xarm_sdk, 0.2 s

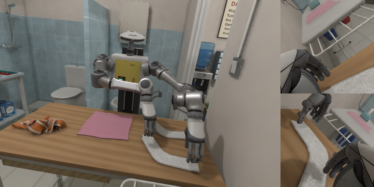R 697 239 885, 0 0 -100, 96 28 0, 48, tips 13 18 134, 25 83 135, 6 83 135, -11 84 131. L 821 417 885, 0 0 -100, -100 -5 0, 68, tips 12 -8 134, 25 -93 136, 6 -93 135, -11 -94 131. Base. Camera 1365 226 1322, -94 -7 -34, -11 99 10
right.set_servo_cartesian([696.6, 239.1, 885.1, 180.0, 0.1, 106.3])
right.set_gripper_position(396)
right.move_thumb(13.3, 18.3, 133.7)
right.move_index(24.6, 83.1, 135.3)
right.move_middle(6.2, 82.7, 135.3)
right.move_ring(-11.1, 84.1, 131.3)
left.set_servo_cartesian([820.8, 416.6, 885.4, 179.7, 0.0, -87.1])
left.set_gripper_position(561)
left.move_thumb(11.7, -8.3, 133.5)
left.move_index(24.7, -92.7, 135.6)
left.move_middle(6.3, -93.0, 135.3)
left.move_ring(-11.1, -93.9, 131.2)
base.move(0.0, 0.0, 0.0)

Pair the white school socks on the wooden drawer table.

right.set_servo_cartesian([697.6, 237.6, 849.5, 180.0, 0.2, 105.8])
right.move_thumb(13.1, 18.2, 133.7)
right.move_index(24.5, 83.4, 135.4)
right.move_middle(6.2, 82.8, 135.3)
right.move_ring(-11.1, 83.9, 131.2)
left.set_servo_cartesian([822.2, 416.4, 849.4, 179.8, 0.0, -87.1])
left.set_gripper_position(562)
left.move_thumb(11.7, -8.2, 133.5)
left.move_index(24.6, -92.8, 135.6)
left.move_middle(6.3, -93.2, 135.3)
left.move_ring(-11.1, -93.5, 131.2)
base.move(0.2, -0.2, 0.0)
